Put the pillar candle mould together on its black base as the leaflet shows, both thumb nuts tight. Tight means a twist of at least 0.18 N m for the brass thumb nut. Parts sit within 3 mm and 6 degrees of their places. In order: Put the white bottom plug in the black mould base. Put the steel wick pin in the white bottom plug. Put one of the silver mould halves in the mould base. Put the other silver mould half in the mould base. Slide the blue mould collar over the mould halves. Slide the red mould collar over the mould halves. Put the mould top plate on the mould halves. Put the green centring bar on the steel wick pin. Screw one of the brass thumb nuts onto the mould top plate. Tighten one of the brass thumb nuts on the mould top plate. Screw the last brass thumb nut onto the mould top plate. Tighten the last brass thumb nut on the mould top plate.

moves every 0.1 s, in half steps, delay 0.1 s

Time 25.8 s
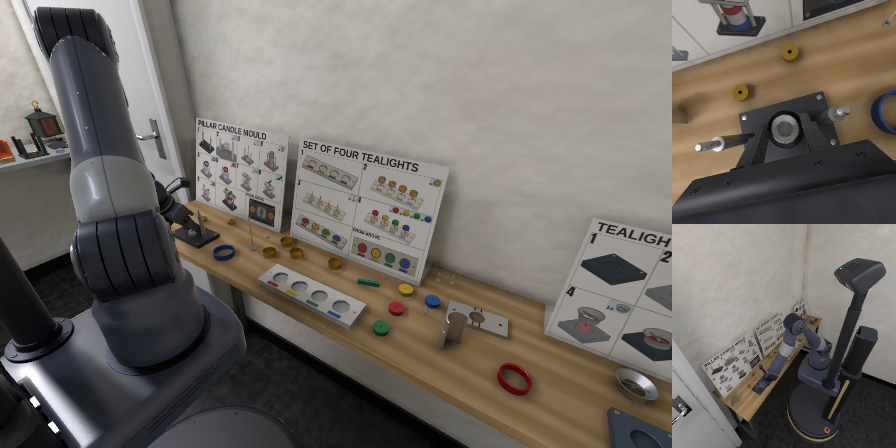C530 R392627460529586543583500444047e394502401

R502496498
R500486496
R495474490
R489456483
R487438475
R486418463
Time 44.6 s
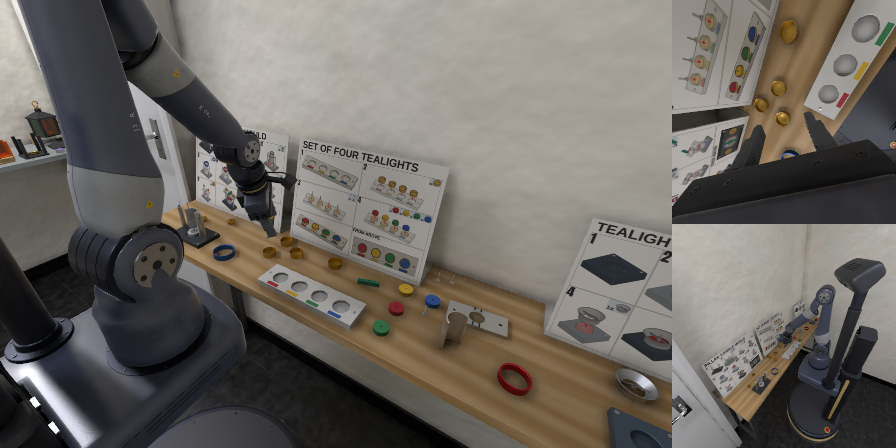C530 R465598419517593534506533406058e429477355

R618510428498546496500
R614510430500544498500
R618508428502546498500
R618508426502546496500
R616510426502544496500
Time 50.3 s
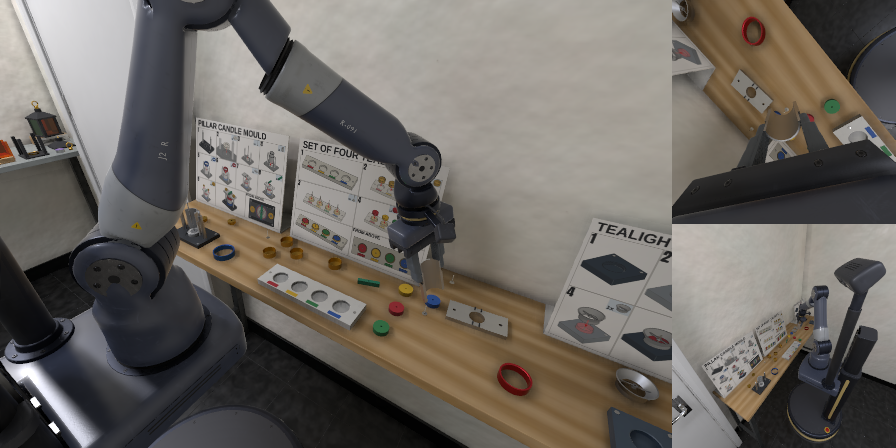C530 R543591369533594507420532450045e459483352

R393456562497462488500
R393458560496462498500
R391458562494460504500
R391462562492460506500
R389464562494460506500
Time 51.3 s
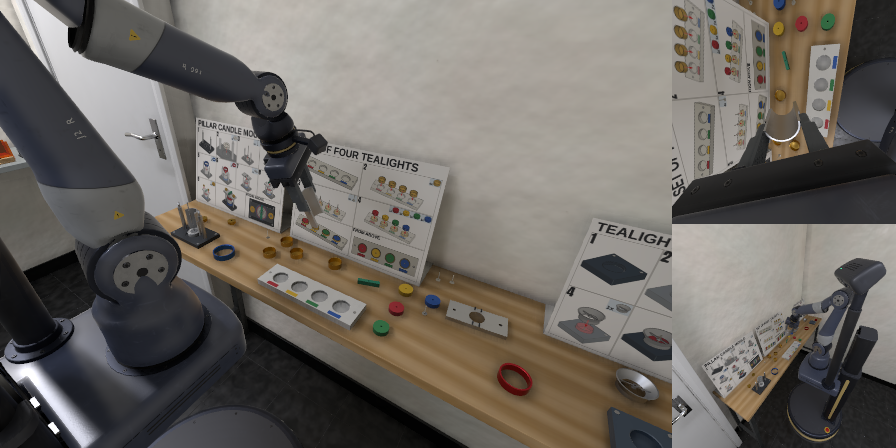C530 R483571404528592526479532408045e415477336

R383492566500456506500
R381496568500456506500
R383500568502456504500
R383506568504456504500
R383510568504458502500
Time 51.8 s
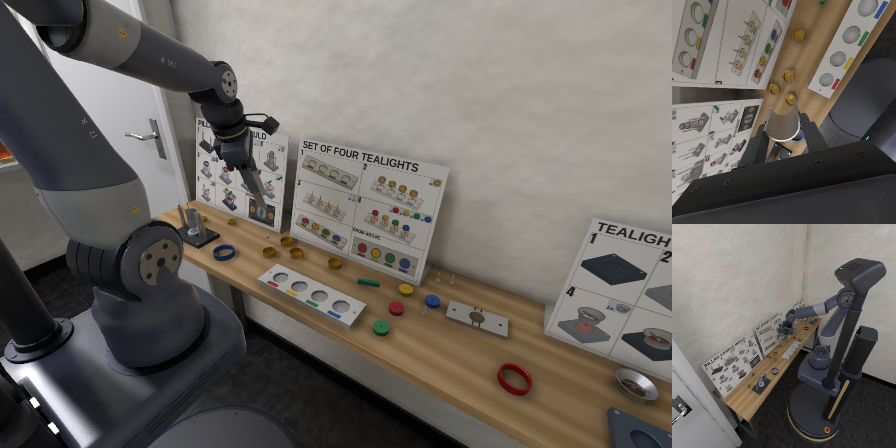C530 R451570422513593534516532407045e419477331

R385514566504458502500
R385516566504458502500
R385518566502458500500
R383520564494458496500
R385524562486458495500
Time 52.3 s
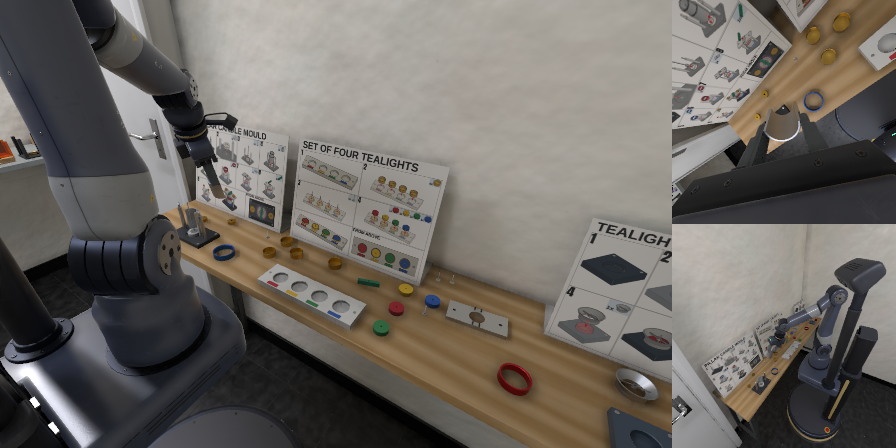C530 R419574440499592540551534421045e424476345

R391532560478460493500
R399542553472462492500
R424560540468470492500
R449578529468480492500
R477590515472490494500
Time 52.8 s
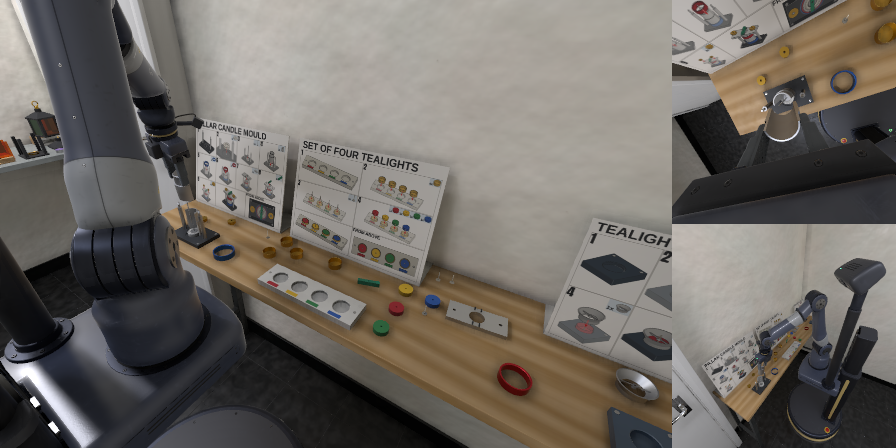C530 R392584454496598518578514439045e415481375

R494590506478494493500
R502578502486498497500
R504564502
R504544502
R502526500
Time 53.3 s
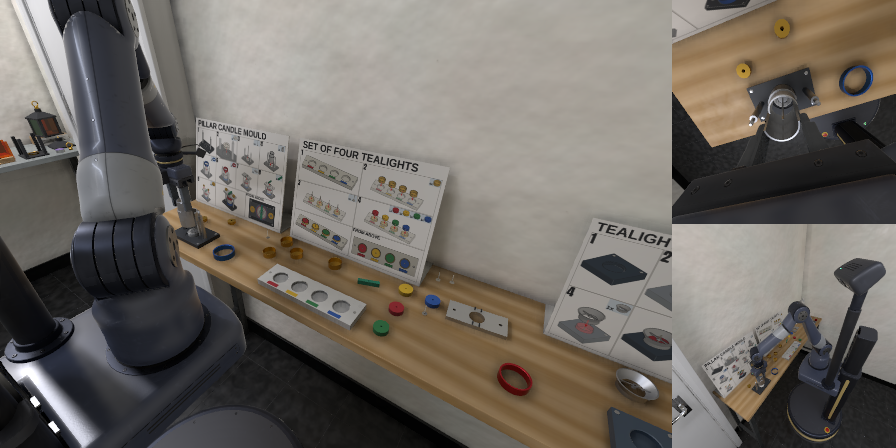C530 R389606457500600500581500442045e408493396

R502510498
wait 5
R502498498
hold
hold
R502498498500500498500
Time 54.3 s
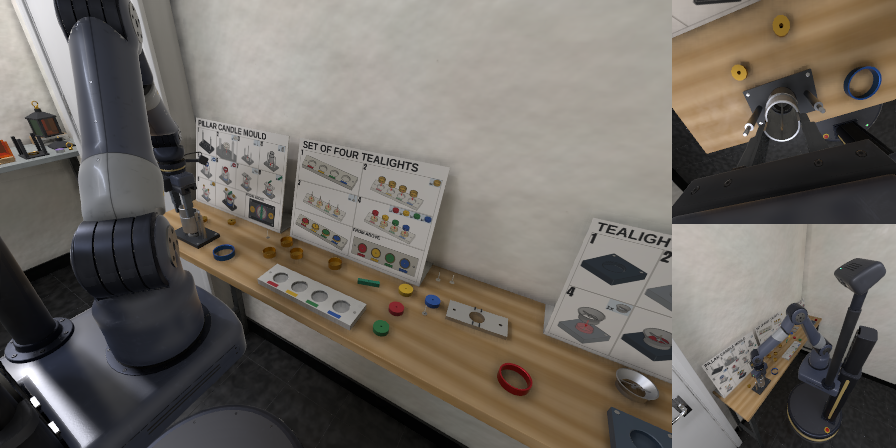C530 R389610457500600500581501442045e408494398

hold
hold
R502502498502500500500
R504504498
R504506500502502500500
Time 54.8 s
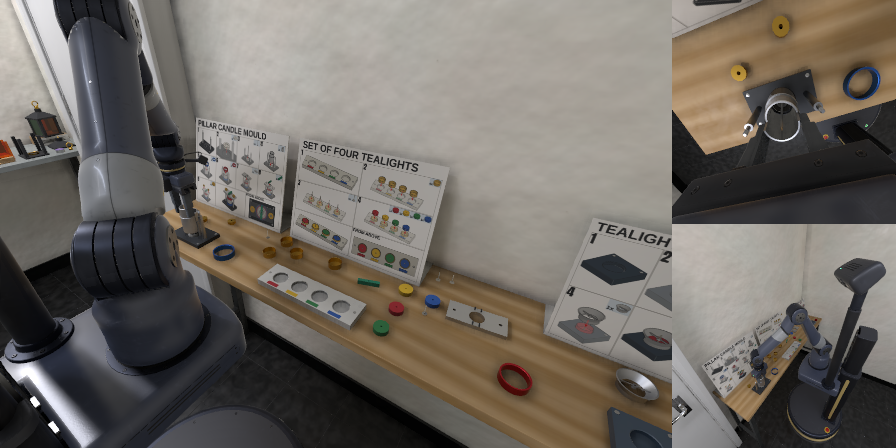C530 R389611457501600501581500442045e407494398

R504508500
R502508500
R502508498
R502508498
R502508498
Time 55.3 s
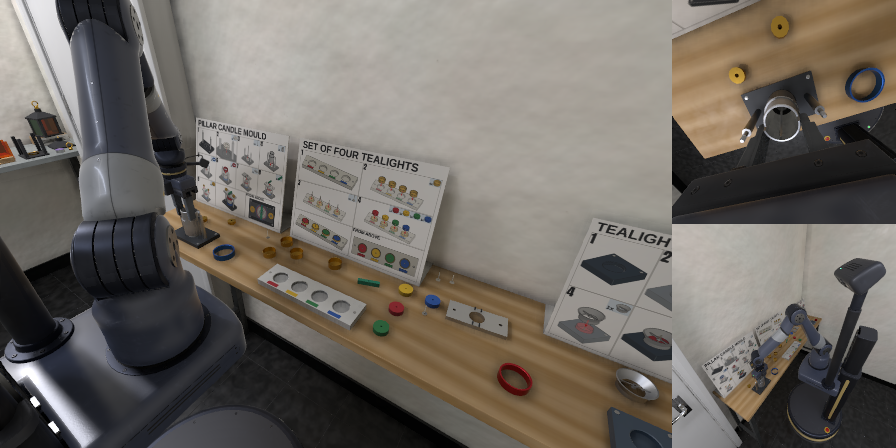C530 R390613457501600501581500441045e407495399

R502508498
R502506498
hold
R500500500
hold
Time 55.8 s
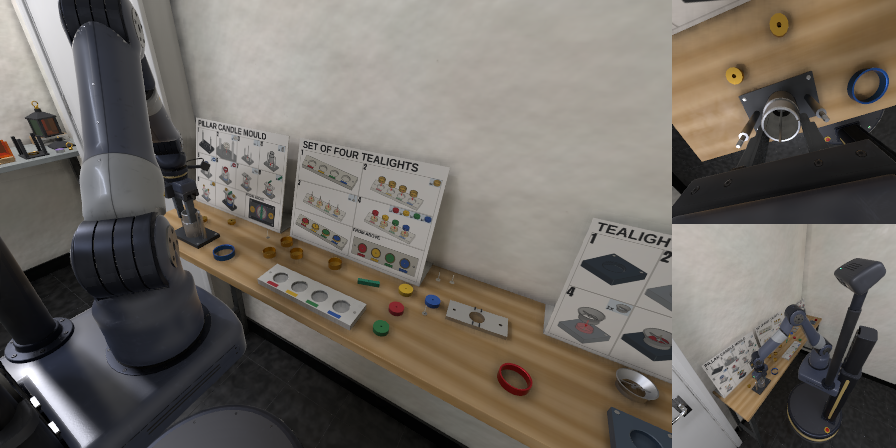C530 R390615457501600501581500441045e407496400

hold
R502500498500500500510
hold
hold
hold
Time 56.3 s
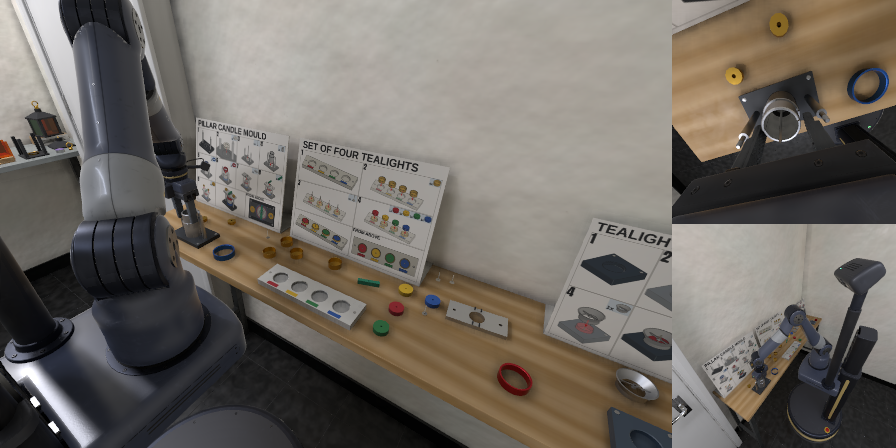C530 R390615457501600501581500441055e407496400

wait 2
R500482498
R502464498502500498500
R508442494504502494500
R517430487505506488506
R540418470514516469500
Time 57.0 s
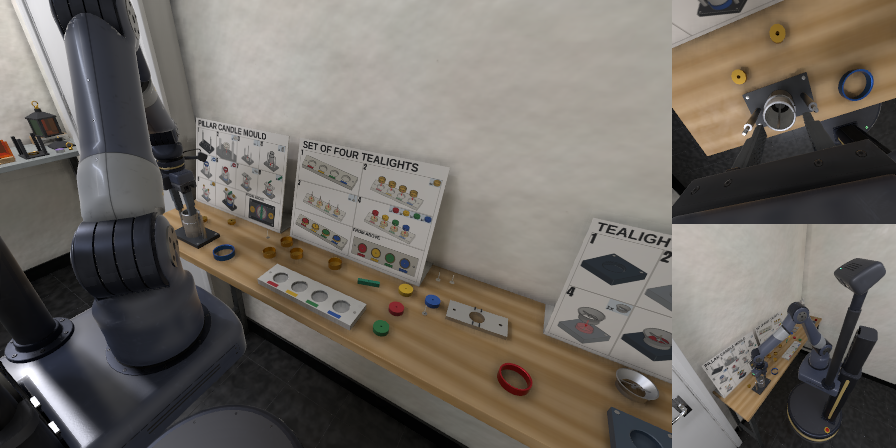C530 R391606456504600503580499440055e408493396

R563420451521528451506
R581450438531534442500
R587494433537532446503
R575548442540518462500
R558586455537504478503
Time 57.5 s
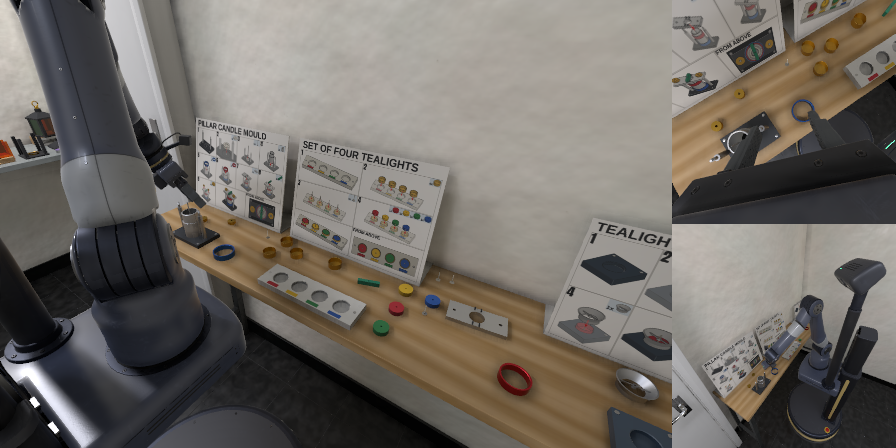C530 R409596442546586520558487420069e408484379

R546600463531498486500
R538594470525498489500
R529576482516498493500
R522560495508498498500
R516540501504500500500
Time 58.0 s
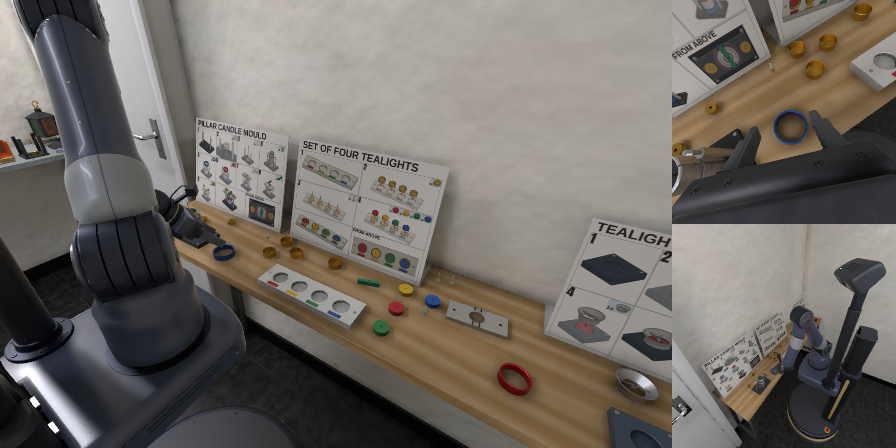C530 R419620435556574539558499418072e398494393

R510524501
hold
R502502500
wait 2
R502510498
R502522496
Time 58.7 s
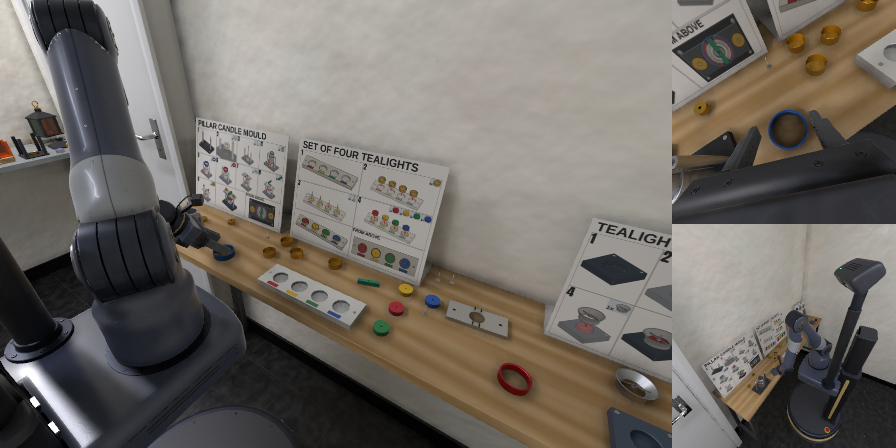C530 R421625436556573539558500418072e396499399

R502526498
R502522498
R502512498
hold
R500500498
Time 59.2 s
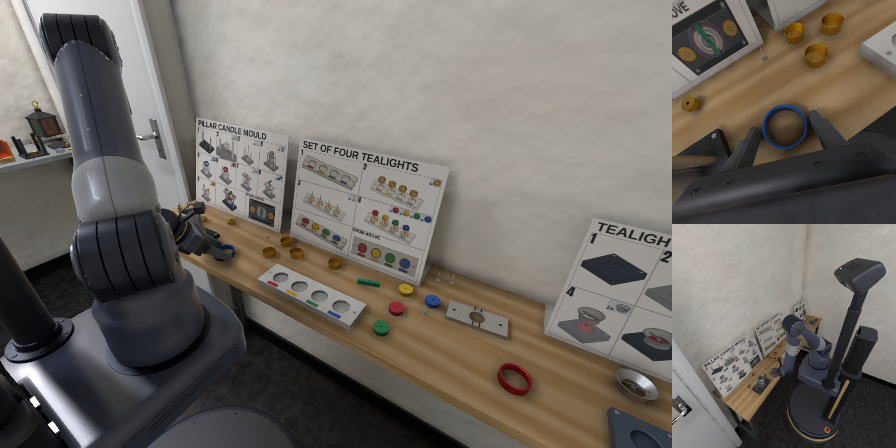C530 R421630435556573539558500418072e393504403

R500500498500500500460
R502500500500500500460
R502498500500500500460
R502498498500500500460
R502500498500500500490
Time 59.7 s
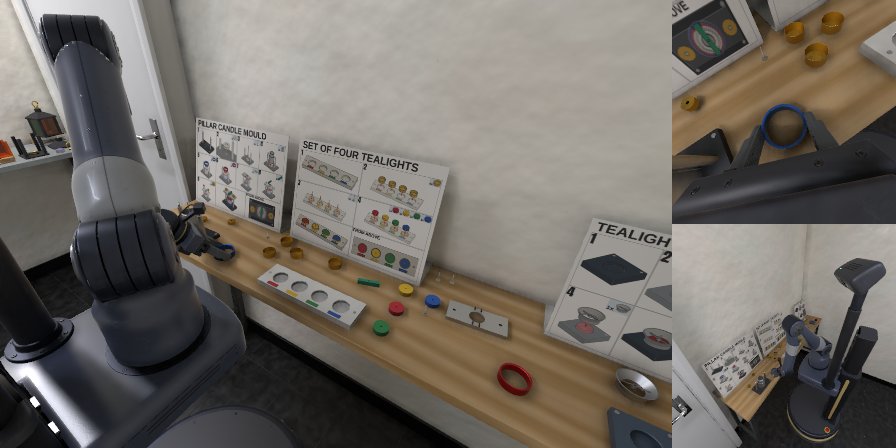C530 R421630435556573539558500418059e393504403

R502500498500500500490
R500498500500500500490
hold
hold
R502500498
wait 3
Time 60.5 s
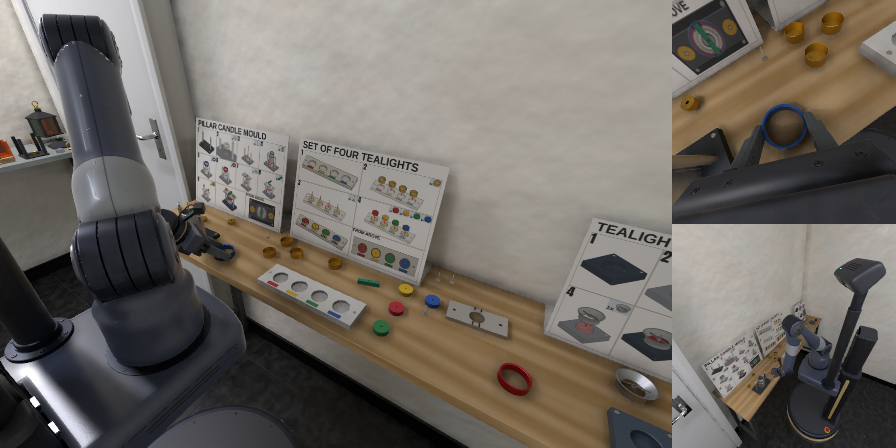C530 R421630435556573539558499418058e393504403

R502484500
R502466500
R502444498
R498424502
R481412515502494500500
R460406532502486500500
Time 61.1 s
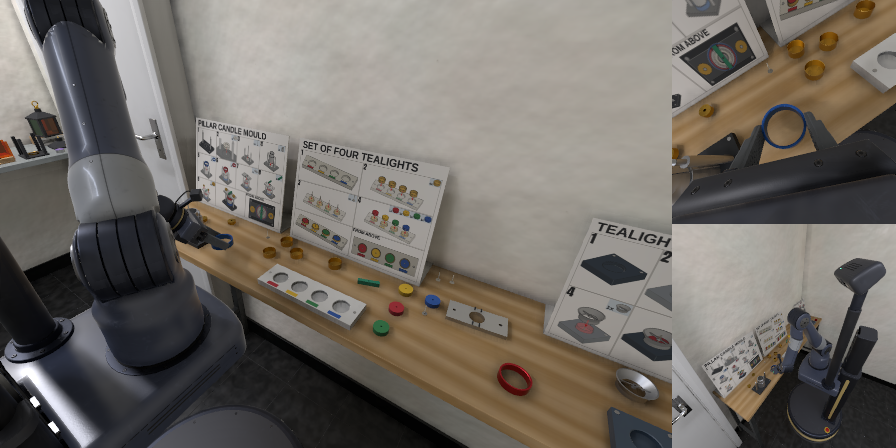C530 R421619435556573539558500418058e398494394

R443410549500480500500
R429418562500476500500
R420442568500472500500
R414468569500470500500
R425498560500474500500
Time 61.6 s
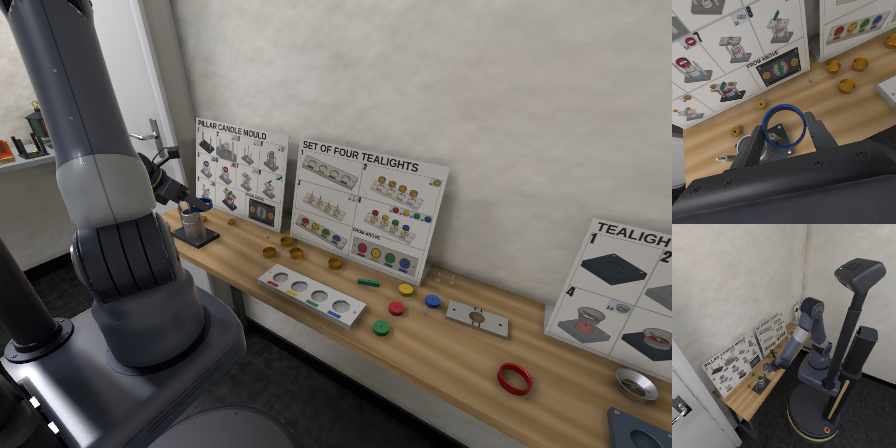C530 R405597449547573549572500431058e403485379

R444524545500480500500
R467540528
R487544513502494502500
R496534502
R502522498
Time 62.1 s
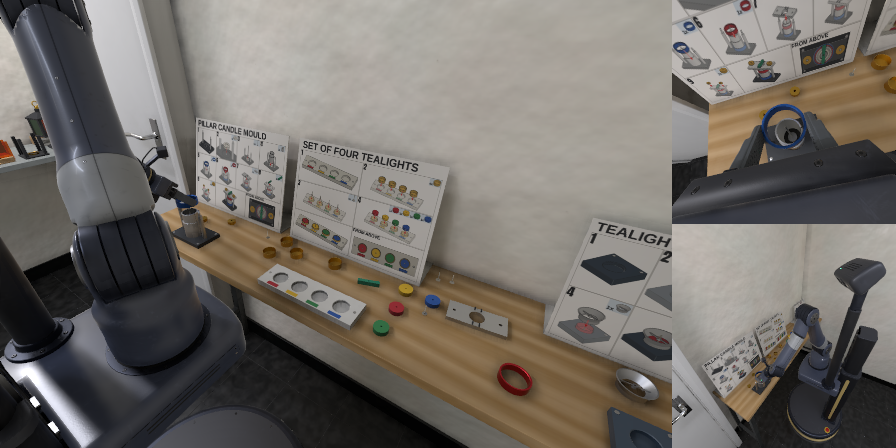C530 R391603460539573556582500443058e396491387

R502510498
hold
hold
R502500498
R502504496
R502508496
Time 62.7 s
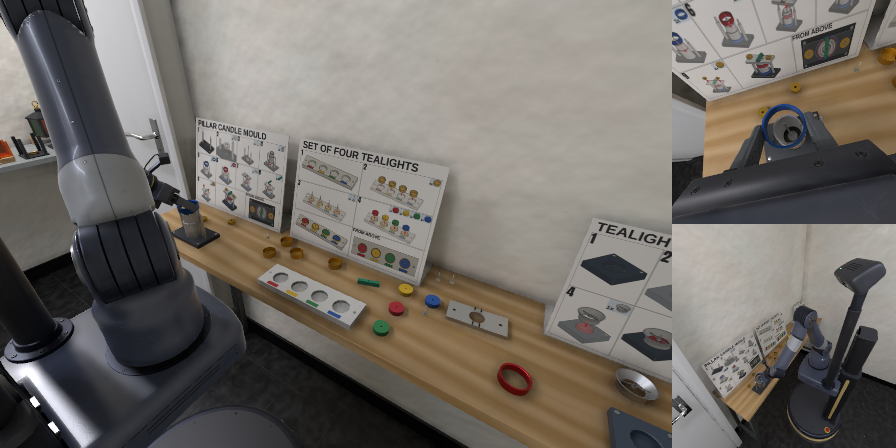C530 R391606460539573556582500443058e395492389

R502508496
R502510498
R502510498
R502510498
R500510498
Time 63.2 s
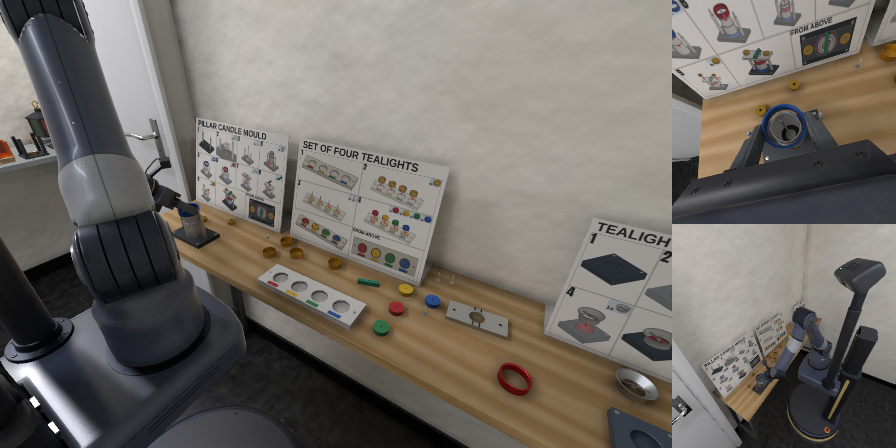C530 R392609459539573556582500443058e393494390

R500510500
R502510500
R502510498
R502510498
R500510498
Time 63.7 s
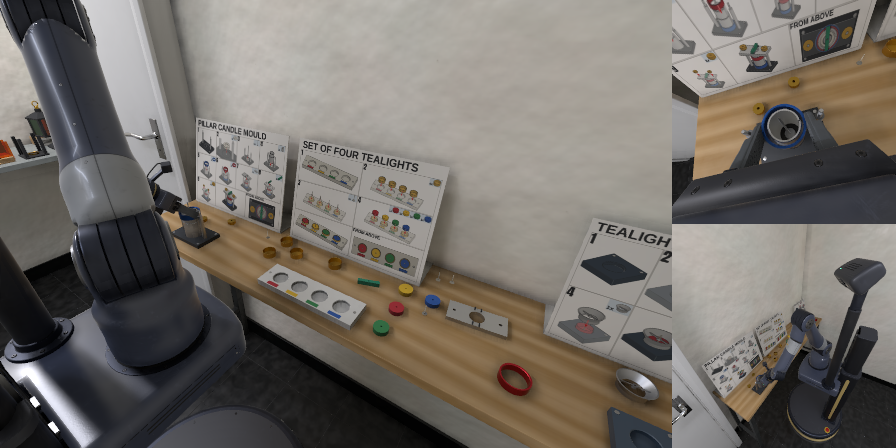C530 R392612459539573556582500443058e392496392

R500510500
R500510500
R502510498
R502510498
R502510498
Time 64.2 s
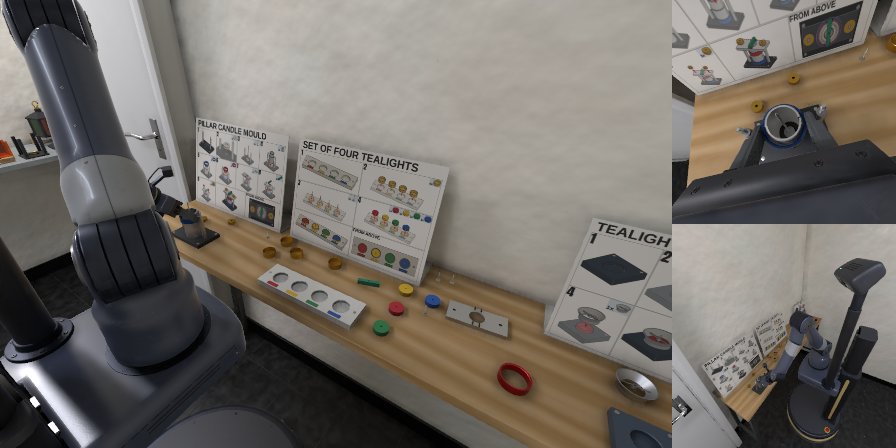C530 R391615459539573556582500443058e391497394

R502510498
R502510498
R502510498
R500510500
R500510500
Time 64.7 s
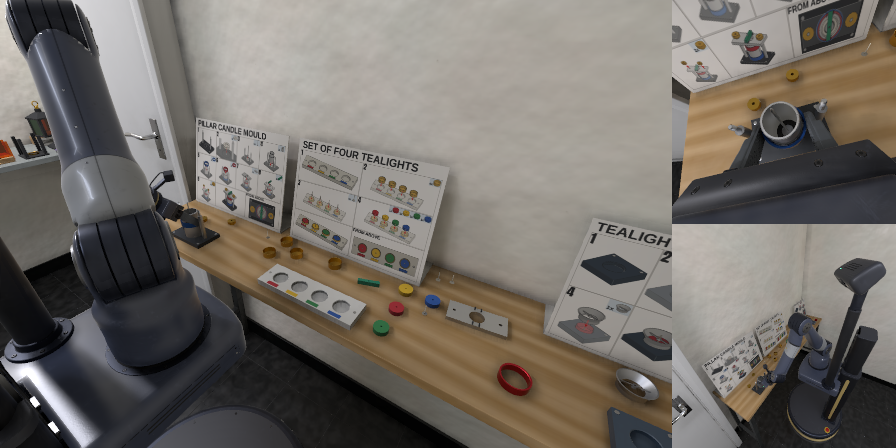C530 R392618459539573556582500443058e390499396

R502510498
R502510498
R502510498
R500510498
R500510498
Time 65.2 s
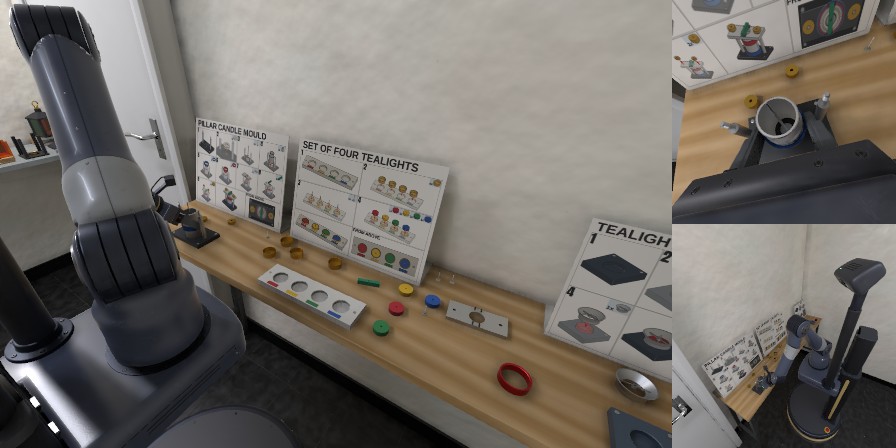C530 R392621459539573556582500443058e388501398

R502510500
R502510500
R502510498
R500510498
R500510498
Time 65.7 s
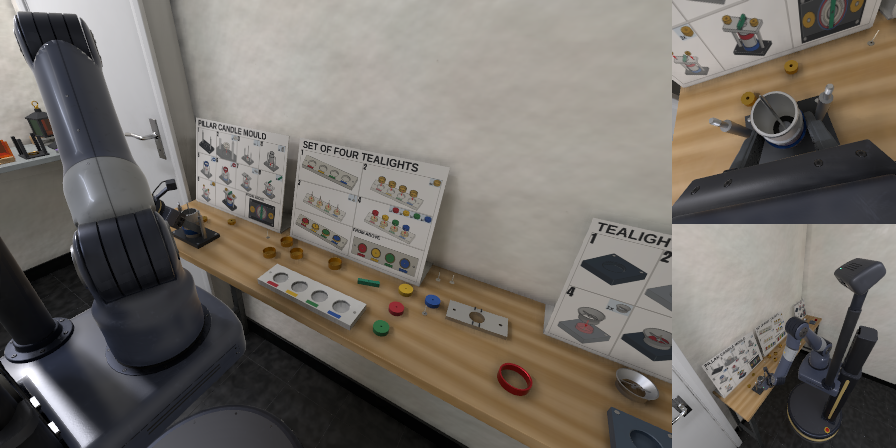C530 R392624459539573556582500443058e387504400

R502510498
R502510498
hold
hold
hold
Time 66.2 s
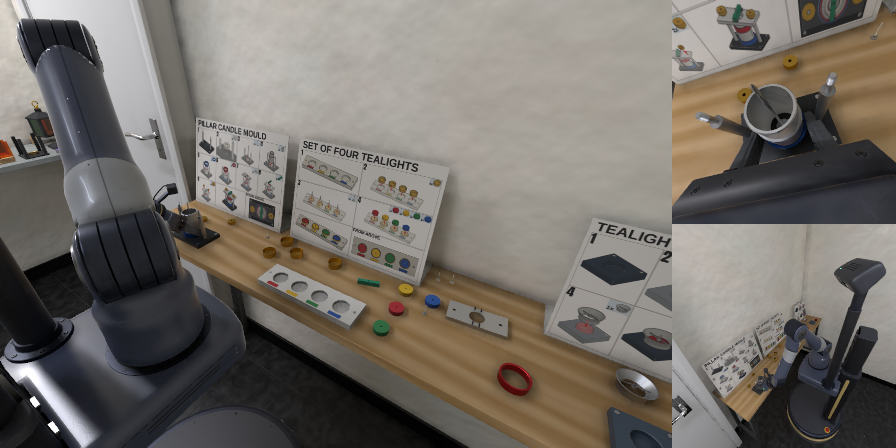C530 R391627459539573556582500443058e386506401

R502500500500500500510
R502500500500500500504
hold
hold
hold
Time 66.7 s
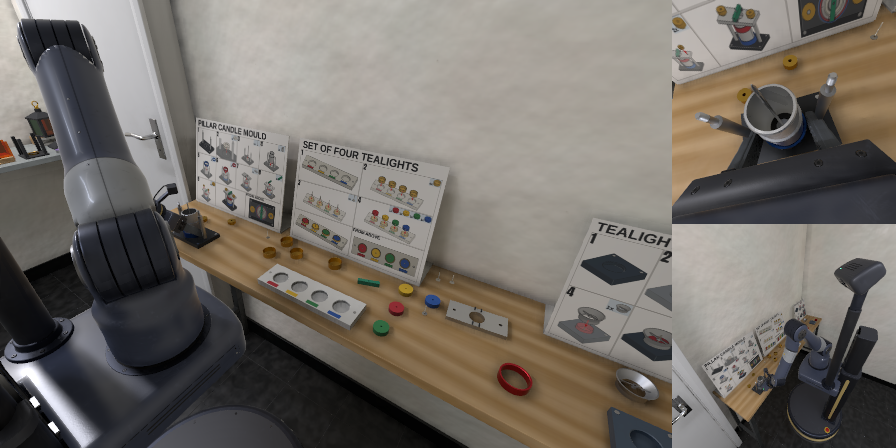C530 R392627459539573556582500443062e386506401

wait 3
R493490488
R485478477
R478464465
R478450461
R488432467500502500500
R510418471500506500500
